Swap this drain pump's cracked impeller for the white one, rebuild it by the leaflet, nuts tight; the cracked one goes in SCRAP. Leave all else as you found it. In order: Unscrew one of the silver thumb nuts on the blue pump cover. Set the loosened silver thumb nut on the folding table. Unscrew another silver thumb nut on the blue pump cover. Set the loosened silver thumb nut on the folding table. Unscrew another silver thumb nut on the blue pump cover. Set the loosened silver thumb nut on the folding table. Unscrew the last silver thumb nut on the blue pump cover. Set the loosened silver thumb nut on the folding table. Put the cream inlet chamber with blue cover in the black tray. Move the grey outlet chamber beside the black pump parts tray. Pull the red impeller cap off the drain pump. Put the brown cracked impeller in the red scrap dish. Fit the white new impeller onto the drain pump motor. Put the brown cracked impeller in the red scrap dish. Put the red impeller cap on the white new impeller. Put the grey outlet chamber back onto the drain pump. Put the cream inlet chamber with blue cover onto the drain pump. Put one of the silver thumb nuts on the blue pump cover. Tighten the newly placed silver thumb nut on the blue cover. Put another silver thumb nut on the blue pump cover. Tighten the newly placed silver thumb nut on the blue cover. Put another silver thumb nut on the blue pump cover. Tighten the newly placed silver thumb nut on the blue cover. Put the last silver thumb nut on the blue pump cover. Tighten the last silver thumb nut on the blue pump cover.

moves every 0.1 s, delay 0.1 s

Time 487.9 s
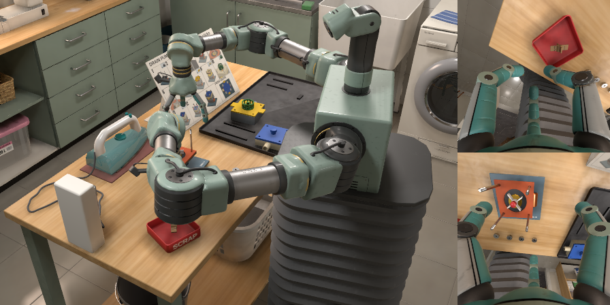C535 R467712618499600500579500562138t500423646i566539647m434538646e532656647 L465719510501600499447501585037t500527646i523487646m477487646e479653441

R521498527500495500500 L492557542501503501500
R521498527500495500500 L495553525
R522498527500496499500 L498546513
R522499526500496499500 L499535504500501501500
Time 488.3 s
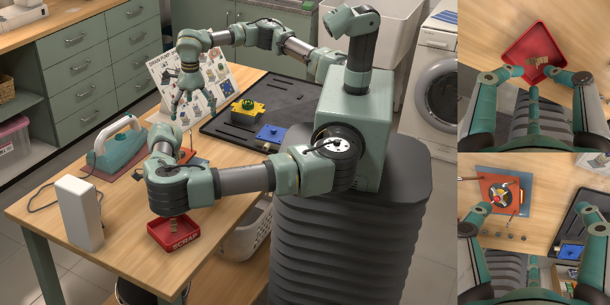C535 R473712627499600500575501566138t500423646i566539647m434538646e539655653 L462737525501600500451501587037t500527646i523487646m477487646e473664457

R521499526500496499500 L500525500
R521499526500495500500 L499514499
R521499527500495500500 L497506499
R521498527500495500500 L495501499
